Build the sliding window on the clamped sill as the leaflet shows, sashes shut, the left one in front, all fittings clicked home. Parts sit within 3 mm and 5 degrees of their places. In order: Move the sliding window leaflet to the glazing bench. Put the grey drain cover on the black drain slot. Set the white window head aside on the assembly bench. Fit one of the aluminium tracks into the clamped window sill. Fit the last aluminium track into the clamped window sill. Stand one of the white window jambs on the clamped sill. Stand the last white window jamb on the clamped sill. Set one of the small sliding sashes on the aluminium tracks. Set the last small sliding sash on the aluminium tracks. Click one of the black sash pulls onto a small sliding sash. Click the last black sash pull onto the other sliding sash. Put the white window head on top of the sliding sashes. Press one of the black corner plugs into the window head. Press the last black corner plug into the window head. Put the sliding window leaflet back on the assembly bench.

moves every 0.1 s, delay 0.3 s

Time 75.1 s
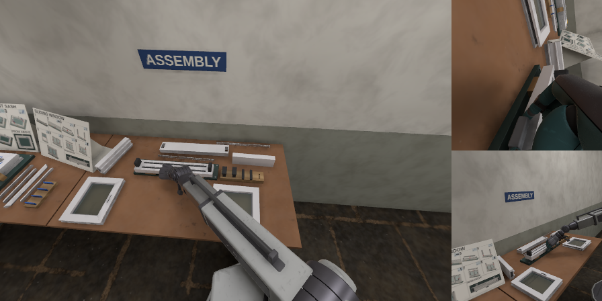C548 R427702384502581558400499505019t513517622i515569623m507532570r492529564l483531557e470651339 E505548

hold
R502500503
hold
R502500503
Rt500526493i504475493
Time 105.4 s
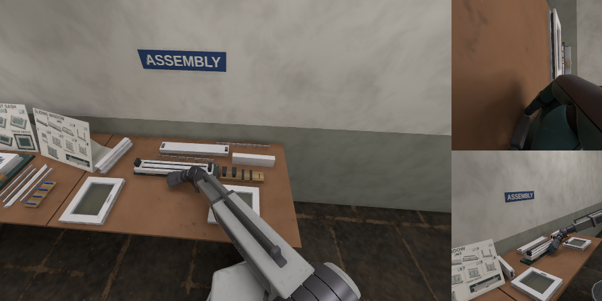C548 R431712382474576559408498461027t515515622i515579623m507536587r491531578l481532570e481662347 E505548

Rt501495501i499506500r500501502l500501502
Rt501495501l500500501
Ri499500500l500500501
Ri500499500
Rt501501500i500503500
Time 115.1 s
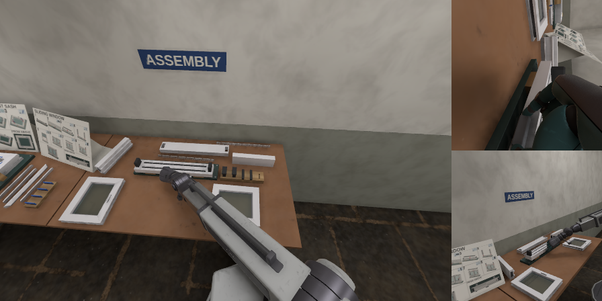C548 R428702385504573569401496510017t512521621i517573623m507532569r492529564l483531556e470655333 E505548

Rt503523494
R500500502
R500500502500499500500
hold
R500500501500499500500
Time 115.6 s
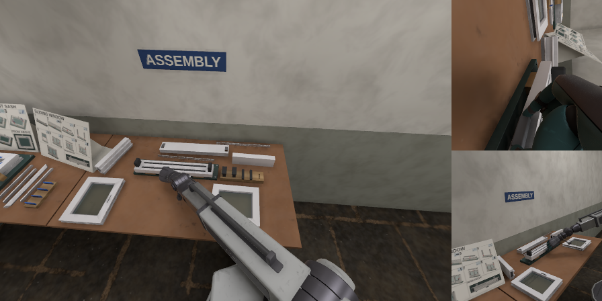C548 R428702385504573569401497510018t513520622i516573623m507532569r492529564l483531556e469655333 E505548

hold
R500500501500499500500
hold
R501500502500499500500
hold
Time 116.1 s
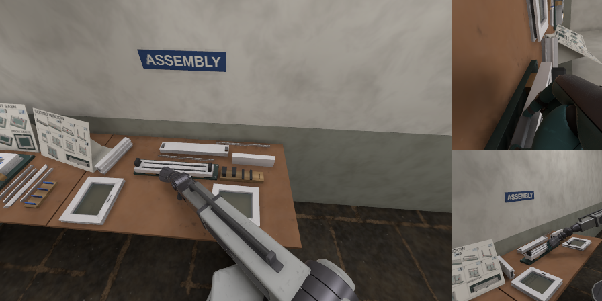C548 R427702385504572569400497509018t513519622i516572623m507532569r492529564l483531556e470655333 E505548

R500500502500498500500
hold
hold
R501500502500499501500
hold
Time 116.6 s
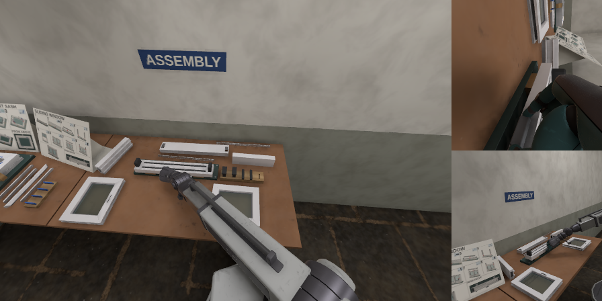C548 R428702385503572569400497507018t514519622i516572623m507532569r492529564l483531556e470655334 E505548

R501500502500499500500
hold
R501501503500499500500
R502501504
R502501506
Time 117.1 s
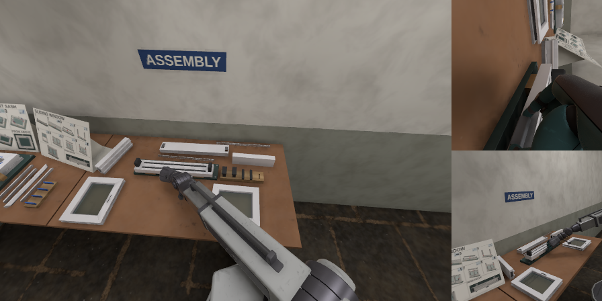C548 R428702385502572569400497506018t515519622i516572623m507532569r492529564l483531556e471655334 E505548

R502501506
hold
R501502505
hold
hold
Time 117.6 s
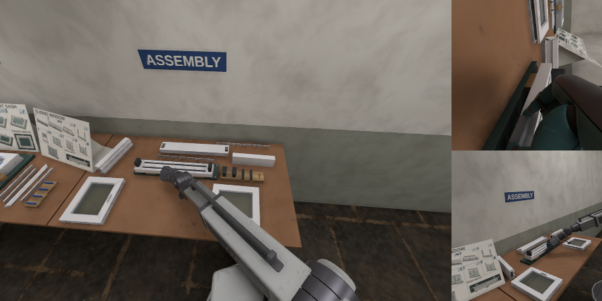C548 R428702386502572569400497506017t517520621i516573623m507532569r492529564l483531556e471655335 E505548

R501502503500498501500
R501501502t496522494
R501501502500498500500
R501501501500498500500
R501501501500498500500
hold
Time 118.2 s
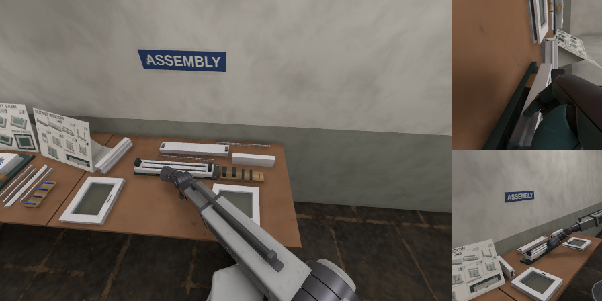C548 R428702385501572569400497505017t517520621i516573623m507532569r492529564l483531556e471655335 E505548

R500501502
R500502502
hold
hold
hold
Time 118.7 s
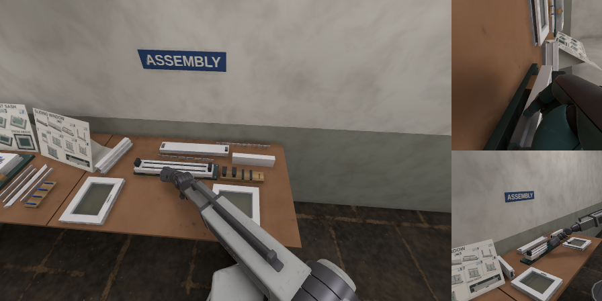C548 R428702385500572569400497503018t516520622i516573623m507532569r492529564l483531556e471655335 E505548

R500501503500500500500
R500501503500501500500
hold
R500501503500501500500
R500500503500502500500
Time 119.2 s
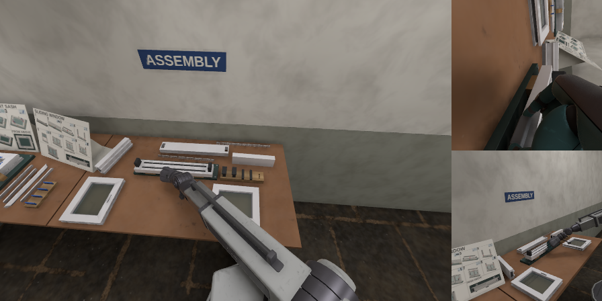C548 R428702385501572569400497504018t515520622i516573623m507532569r492529564l483531556e471656335 E505548

hold
R501500503500501500500
R501500503500501500500
R501500503500501500500
R501500503500501500500
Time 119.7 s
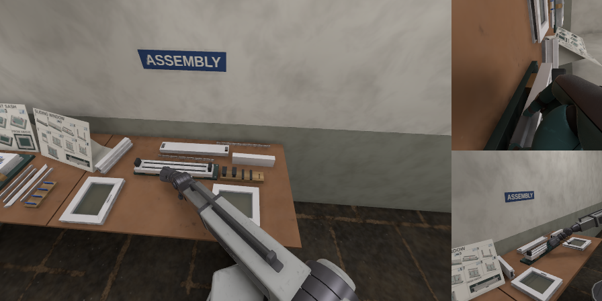C548 R428702385503572569400497507018t515520622i516573623m507532569r492529564l483531556e470656334 E505548

hold
hold
R501500502500500500500t498517496i502482497
Rt499506499i500494499r500500499
Rt500499500i500501500r500500501
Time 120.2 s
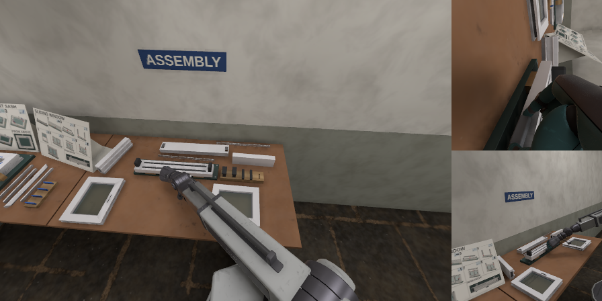C548 R428702385504572569400497509018t516520622i516573623m507532569r492529564l483531556e470655334 E505548

Rr499500500
Rt500499500r500500499
Ri500501500r500500499
Rt500497500i500503500
Rt499493500i499508500m500501505r500500503l500500503
Rt499488500i499513499m500501510r499501506l499500505
Rt498485500i498518498m499502512l499501510
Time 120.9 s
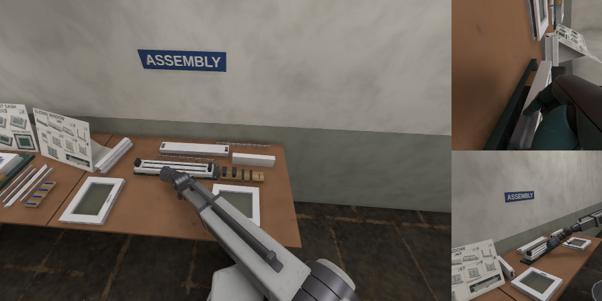C548 R428702385504572569400497509021t516518622i516575623m507532569r492528565l483531557e470655334 E505548

Rt498483499i498519496m499502511r499503506l500500506
Rt498481498i499518495m500503507r500502505l500501503
Rt498481497i501508498m500502504r500501503l501500505
R501500501t498483497i501504499m500501502r500501503
Rt500493500l500500504
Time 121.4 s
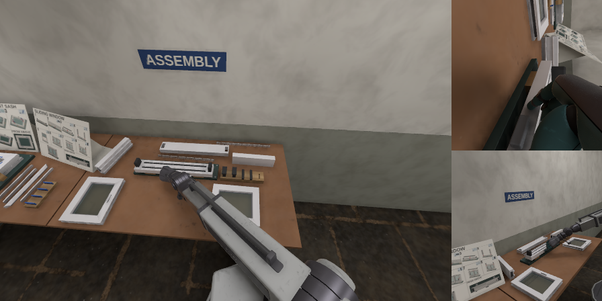C548 R428702385504572569400497509046t516503622i515594621m506534582r492530572l482531564e470655334 E505548

Rt501503502m500500501r500500502
Rt501507503l500501502
Rt500506502
Rt500503501
hold
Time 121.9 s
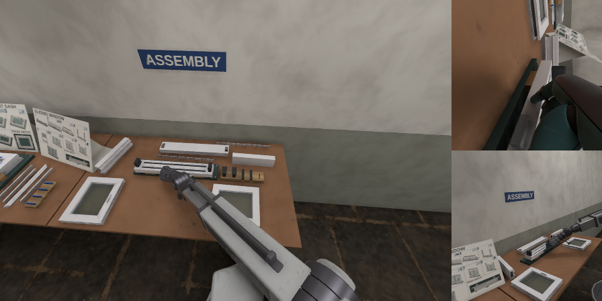C548 R428702385504572569400497509071t515484620i515603618m506536586r491532577l482531569e470655334 E505548

Rt500502500
R501500500
R502500495500501500500
R504500489500503500500
R508500487500503501500t500499500
R512501489500503501500
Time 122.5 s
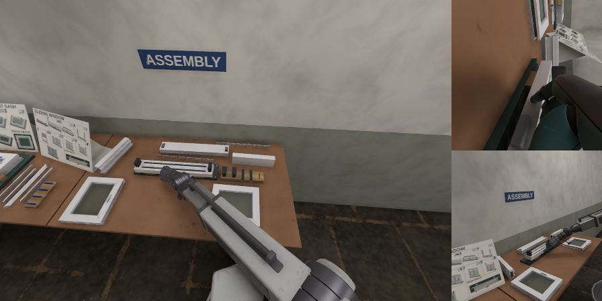C548 R428702385504572569400497509064t515491622i515603618m506536586r492532578l482532570e470655334 E505548

R515501493500504500500
R516501495499504499500
R517501498499503500500
R517501500500503500500
R515501504500504500500
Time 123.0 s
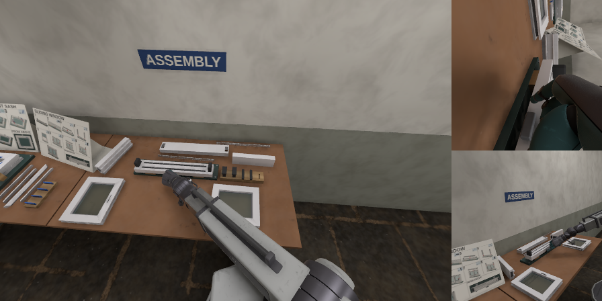C548 R433702379508572569401497516065t515490622i515603618m506536586r492532578l482532570e473656327 E505548

R512500507500505500500
R507500509
R503500509
R502500510
R502501512
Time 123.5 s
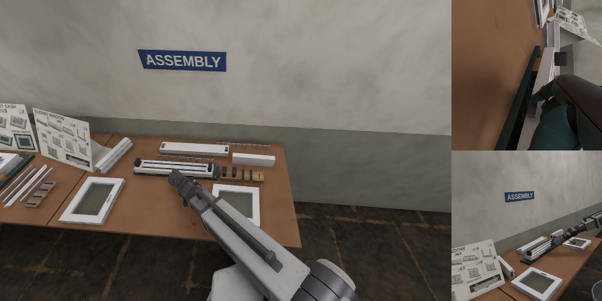C548 R441703380513573568403497523065t515490622i516604618m506536586r492532578l482532570e478656325 E505548

R502502514
R503502515i495500499
R503502514i492499499
R502503512i491499499
R502503506i489499499
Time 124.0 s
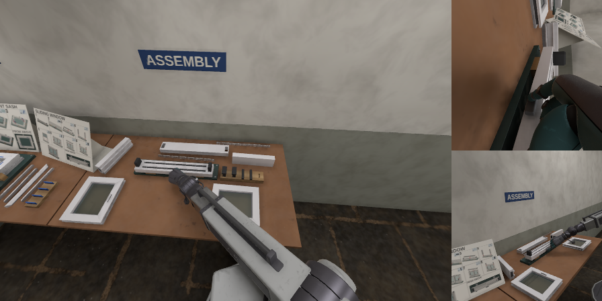C548 R441702383511572568402496520065t515490622i522604619m506536586r492532578l482532570e478656329 E505548

R502503499i488499499
R501501492i489498500
R501499487i492497500
R501498485i498498500
R500499486i503500500
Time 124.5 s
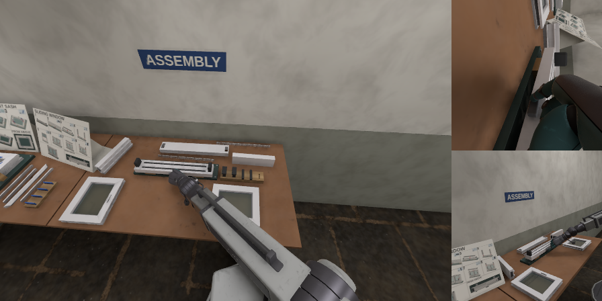C548 R441703381511572568402496520065t515490622i515605618m506536586r492532578l482532570e479656327 E505548

R501500492i504501500
R501500498
hold
hold
hold
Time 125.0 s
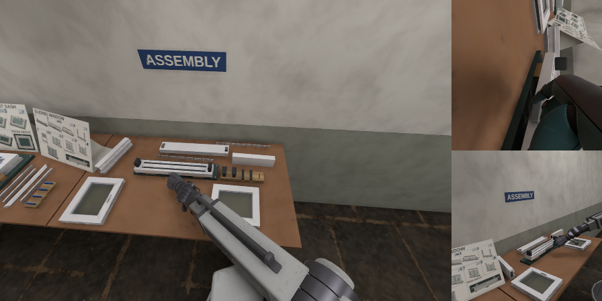C548 R441703374513572568403497523064t515490622i514603618m506536586r492532578l482532570e478655320 E505548

Ri502500500m500502504
Ri504500501m499514520
Ri507500501m498534533
Ri506500501m500553530
Ri504500500m501552517
Ri502500500m501536504
Rm501518499
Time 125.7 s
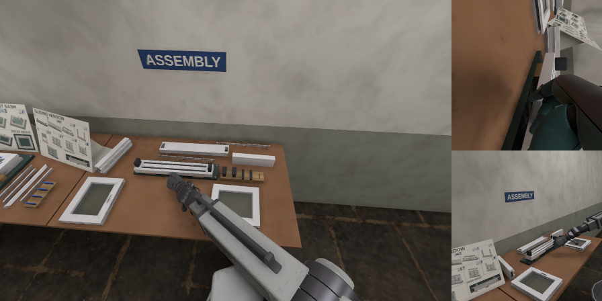C548 R441703374513572568403497523076t515490622i521604619m505558614r492532578l482532570e478655320 E505548

hold
R501499500t500502500i500499500m500499499
R500497497499502502500t500506500i500496501m500495500
R499494495498504504500
R498489501496506508500i500497501
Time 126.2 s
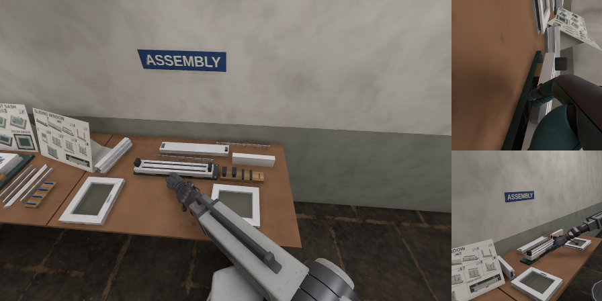C548 R441703374513572568403497523093t515490622i524603619m506604623r492532578l482532570e478655320 E505548

R497485508495509511500i500498501
R498483514494511512500t500502500i500497501m500498500
R498482518494511513500t500501500i500499500m500499500
R498481522494511513500
R500482524494512513500
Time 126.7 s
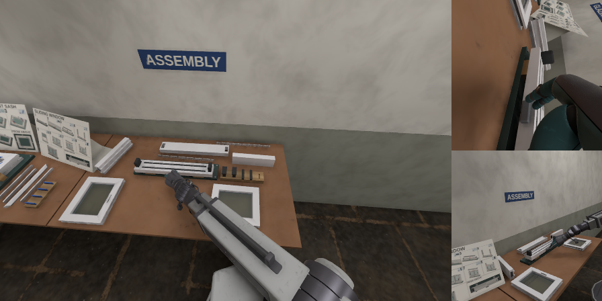C548 R439698375511578561407486535088t515496622i524599621m506599623r492532578l482532570e477652320 E505548

R500482526494512513500
R500482528494512513500
R502483531494512513500
R503485533494512512500
R505488537494513511500
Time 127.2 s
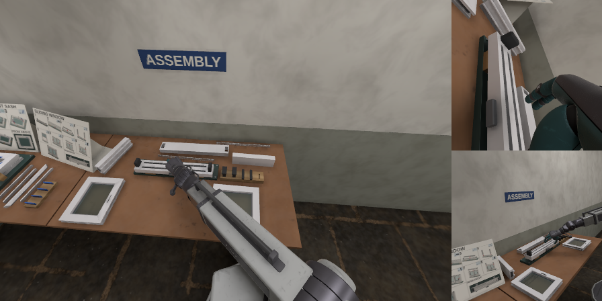C548 R438688387503587549423471557086t516497622i524598620m506598623r492532578l482532570e476645329 E505548

R507493541494514510500
R509498545494515509500
R511504547493515507500
R513509547492516504500
R513512544492516502500
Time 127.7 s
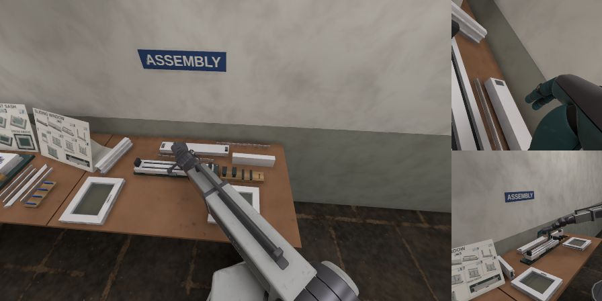C548 R439682406494593537448465578086t516497622i524598620m506598623r492532578l482532570e475640346 E505548

R513514539491516502500
R513515534490516501500
R512515530490515500500
R510514526490515501500
R509514521490514501500
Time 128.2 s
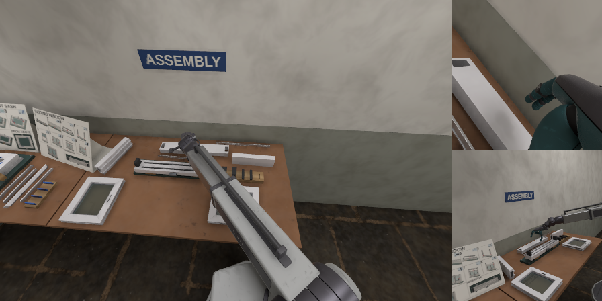C548 R445689429497597522477478595086t516497622i524598620m506598623r492532578l482532570e471641370 E505548

R508515516490512500500
R506515511492509500500
R503513507496505500500
R501507503498502500500
hold
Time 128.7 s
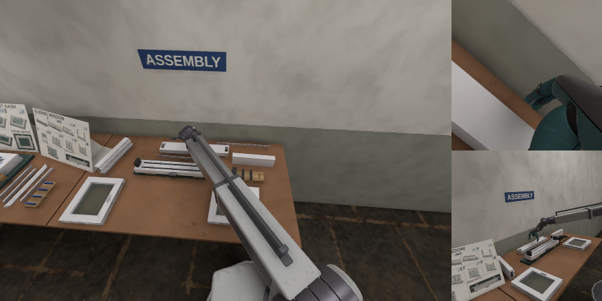C548 R450697440499600503502497600086t516497622i524598620m506598623r492532578l482532570e466643388 E505548

R501500500
hold
hold
R501499500
hold
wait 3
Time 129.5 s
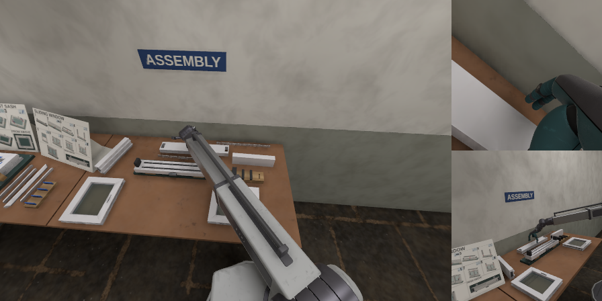C548 R451700441499600500505500600086t516497622i524598620m506598623r492532578l482532570e465645392 E505548

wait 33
R501506500
R501512500
R501515500
R501516500
R501514500
R501510500
hold
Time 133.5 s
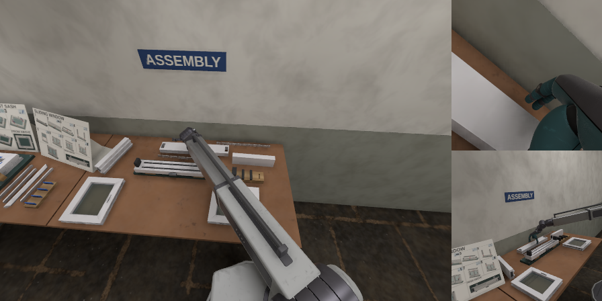C548 R451705441500600500505500600086t516497622i524598620m506598623r492532578l482532570e465649392 E505548

hold
hold
R501500501
hold
hold
hold
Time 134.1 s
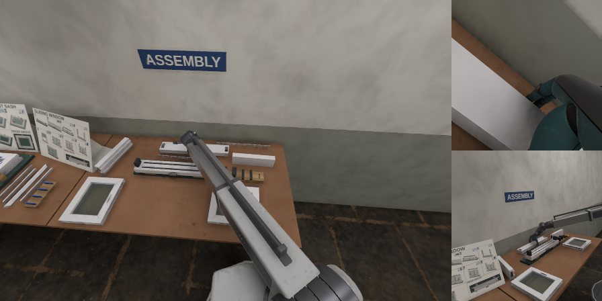C548 R451709441499600500505500600086t516497622i524598620m506598623r492532578l482532570e465653392 E505548

Rt499504500i500483503m500496500
Rt499505500i500482503m500494500
Rt500505500
Rt500505500i500499500m500495500
Rt501500500m500495500
Rt500499500m500495500
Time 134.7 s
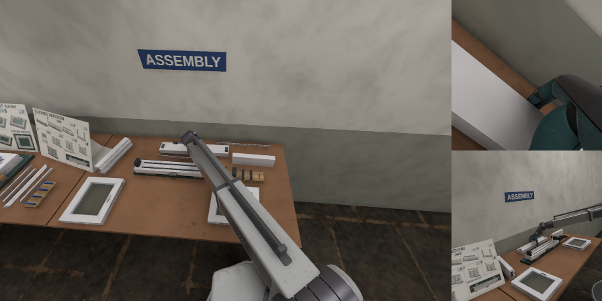C548 R451709441499600500505500600074t515500622i524584623m506594623r492532578l482532570e465653392 E505548

Rt500499500m500495500
Rm500495500
Rm500495500
Rm500495500
Rm500495500
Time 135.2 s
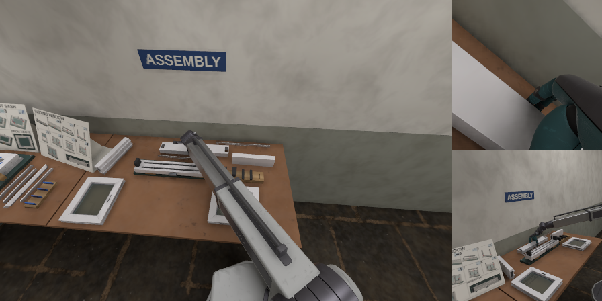C548 R451709441499600500505500600071t515500622i524586623m506587623r492532578l482532570e465653392 E505548

Rt500505501i500496501m500498500
Rt500514500i499492500m500494499r500499496l501500498
Rt501522499i499489500m500490498l501499496
Rt501522499i499488500m500489498r500499496l502499496
Rt501524498i499487500m500487498r500499496l502499496
Rr500499496l502500496
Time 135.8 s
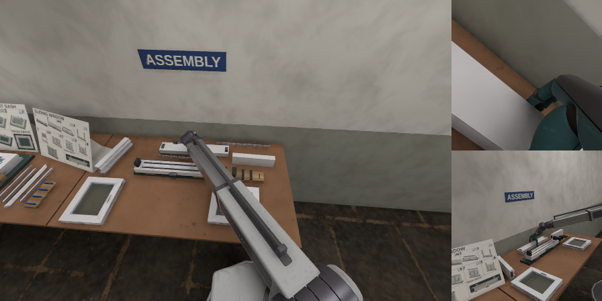C548 R451709441499600500505500600066t515502623i524584623m506583623r492531577l482532569e465653392 E505548

Ri499487499r500499496l501499496
Rr500499496l501499496
R500496500r500499496l500500497
R500488500r500499496
R500480499r500499496l500501498
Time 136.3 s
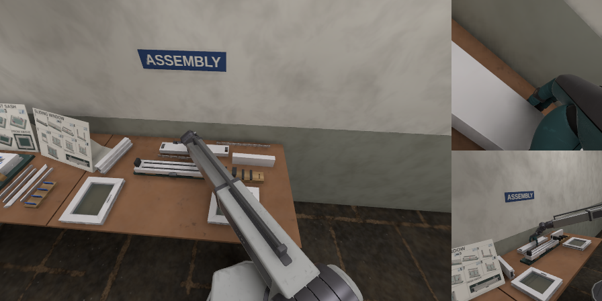C548 R451709441499600500505500600065t515503623i524583623m506582623r492530572l484530562e465653392 E505548

R499473496
R495467490r500500496l500501498
R490463482
R485462474501500500500
R483465467r500500497
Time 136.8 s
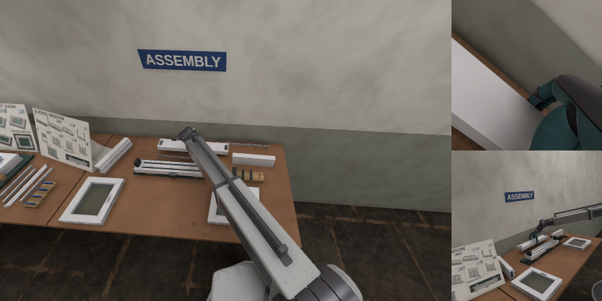C548 R450700440499600501505499600065t515503623i524583623m506582623r492528567l483531558e465647391 E505548

R482469464
R481471462500500501500
R482476459
R482479457
R482484455500500500500
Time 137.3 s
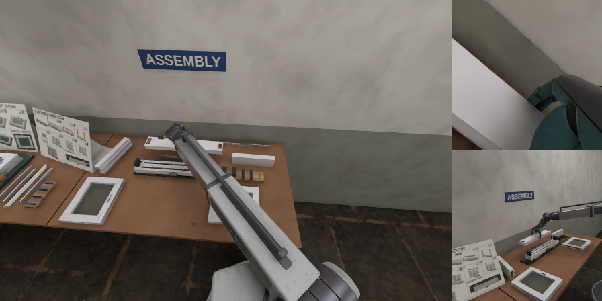C548 R441682423499600502505498600065t515503623i524583623m506582623r492528564l483531556e459630376 E505548

R483489454
R484495453
R485500453
R485506453
R486511453
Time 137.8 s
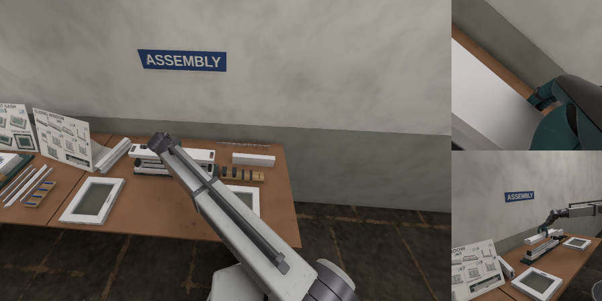C548 R431673398499600503505497600065t515503623i524583623m506582623r492528564l483531556e452622353 E505548

R488516454
R490521456498500500500
R491524458
R493527460498500500500t500523497
R495530465
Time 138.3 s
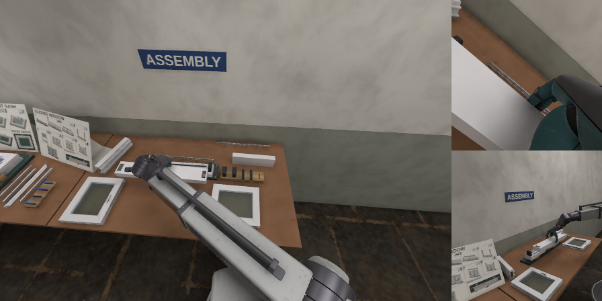C548 R423679372499600503505497600065t515503623i524583623m506582623r492528564l483531556e446626329 E505548

R497532472498500500500
R498529481
R499523490
R500513497
R502504500
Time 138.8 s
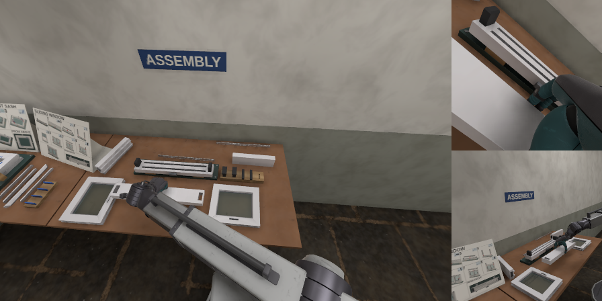C548 R420696352499600501506499600065t515503623i524583623m506582623r492528564l483531556e444639312 E505548

R502499501
hold
hold
R501503501
R501507501
R501509501
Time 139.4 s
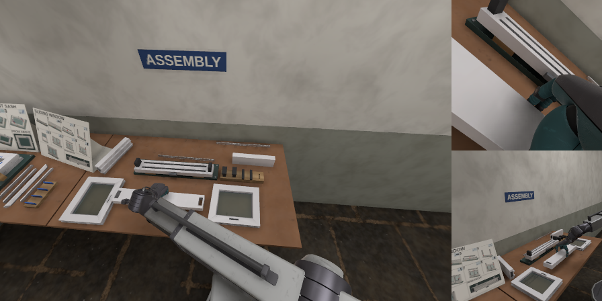C548 R420702351499600500506500600065t515503623i524583623m506583623r492528564l483531556e444645310 E505548

R501509501
R501509501
R501508501
R501504501
hold
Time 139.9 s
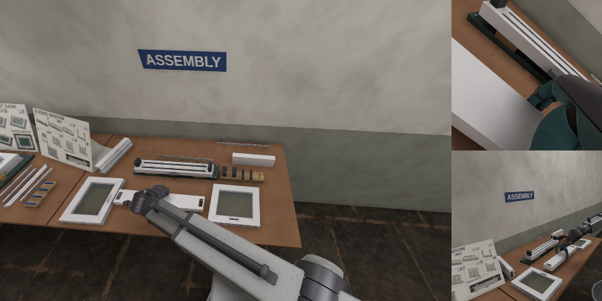C548 R420706351499600500506500600065t515503623i524583623m506583623r492528564l483531556e443649310 E505548

hold
R501500500t499517498i500491500m499490498r500500499
Rt500506500i500497500m500497500
Rt500499500i500501500m500501500r499500500
Rr499500500
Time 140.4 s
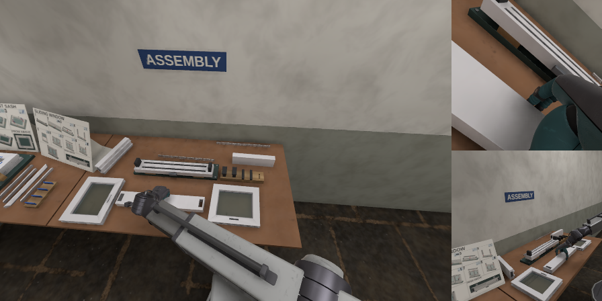C548 R420709351499600500506500600065t515503623i524583623m506583623r492528564l483531556e443651311 E505548

Rt500499500r500500499
Rt500499500i499500500m500501500r501500500
Rt500497500i500502500m500503500
R501499501t500495499i500508499m500509500r500500503l500500502
Rt500495499i500513498m500511500r499499505l500500508
Rt500494499i500512498m500511500r499502508l500499508
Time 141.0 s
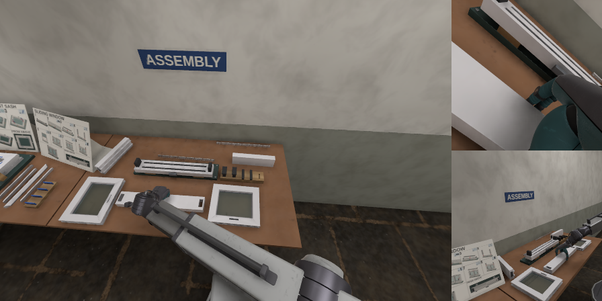C548 R420709351499600500506500600069t515501623i524585623m506585623r492528564l483531556e443651311 E505548

Rt500496500m500508500r499501506l499500506
Rt500499500r500501504l500500505
Rt500502500r500501503l500500504
Rt500502500r500501503l500500504
Rl500501502
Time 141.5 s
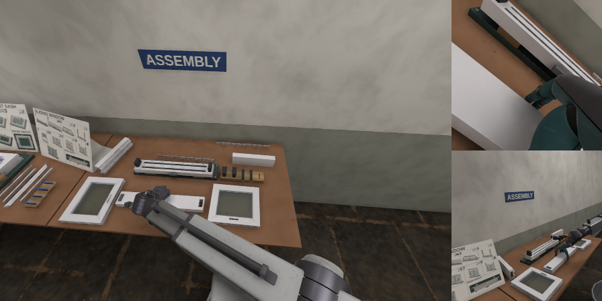C548 R420709351499600500506500600091t515493622i524599621m506598623r492529572l483531564e443651311 E505548

Rr499501502l500501502
Rl500501502
R500498501t500501500i500498501l500501502
R501491501t500505500i500495501m500496499l500501502
R501484500t500508500i500492502m500493500
R501479501500501500500t500511500i500491502m500490500
R501477505501501501500t500511500i500492501m500489500
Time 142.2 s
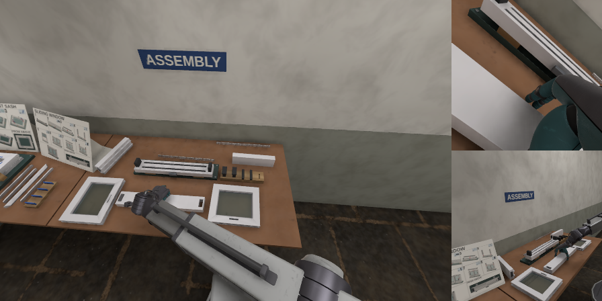C548 R419708351499600500506500600089t515495622i524599621m506600623r491531578l482532570e443651311 E505548

R503476517504503503500t500510500i500491501m500489500
R505477529508505506500t500508500i500491500m500489500
R505480539511506509500t500506500i500490500m500489500
R506482547513506510500t500505500i500490500m500489500
R507485549512504510500t500506500i500489500m500489500
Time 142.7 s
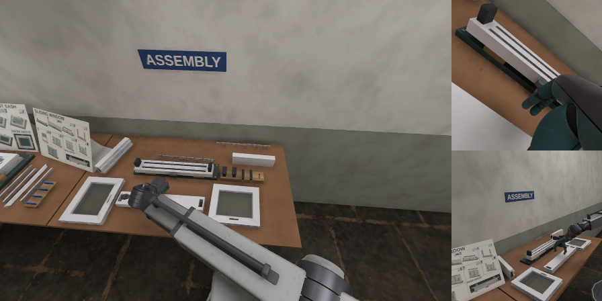C548 R420696356496600505509496599060t515510622i524585623m506585623r491531578l482532570e444642312 E505548

R508487550511503510500t500507500i500489500m500489500
R509489551508501507500t500507500i500494500m500494500
R510492552505500504500t500507500i500495500m500496500
R512494553502499501500t500508500
R515497552499498497500t500505500
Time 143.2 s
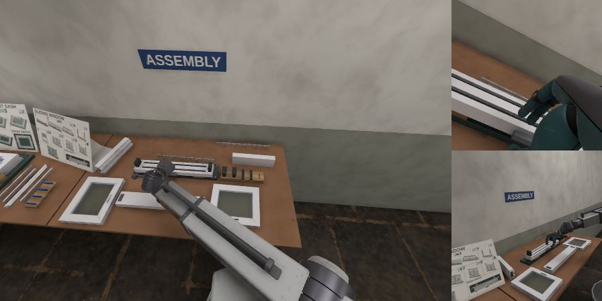C548 R422687382480595525519479596033t515520622i524569623m506567623r491531578l482532570e449641325 E505548

R518500551495497493500t500505500
R521503550491497490500t500506498i500497499m500497499r500500499l501500500
R522510544488498489500t499502500i500500499m500500499r501500500l501500501
R520518538487498489500i500501500m500501500
R515528528489498492500
